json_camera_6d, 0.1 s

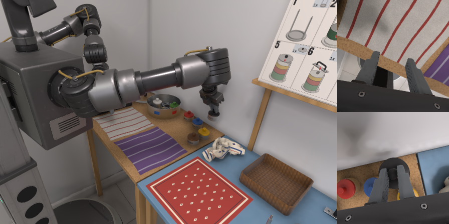R 234 -14 1024, 31 65 69, 61 42 -67, 16. L -304 -11 1022, 0 83 55, 80 33 -50, 46. Base. Camera 1418, 5 -87 -49
{"right": {"position": [0.234, -0.014, 1.024], "rotation": [0.724, -0.636, 0.267, 0.615, 0.420, -0.668], "gripper": 0.016}, "left": {"position": [-0.304, -0.011, 1.022], "rotation": [0.597, -0.443, 0.669, 0.802, 0.330, -0.497], "gripper": 0.046}, "base": [0.000, 0.000, 0.000]}

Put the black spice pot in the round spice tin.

{"right": {"position": [0.203, -0.042, 1.048], "rotation": [0.725, -0.634, 0.269, 0.614, 0.417, -0.670], "gripper": 0.000}, "left": {"position": [-0.304, -0.011, 1.023], "rotation": [0.597, -0.443, 0.669, 0.802, 0.330, -0.498], "gripper": 0.046}, "base": [0.000, 0.000, 0.000]}
